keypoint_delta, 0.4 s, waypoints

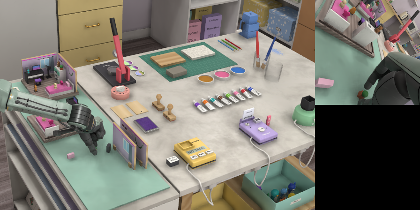R -174 1157 1544, 25 97 5, -4 -4 100, 12, tips 19 34 149, 21 79 150, 8 53 89, -13 49 80. Camera 1951, 3 53 85, 100 -5 0

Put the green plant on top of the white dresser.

R500500499499500509499501492t500507500i501493500m500500499r500500500
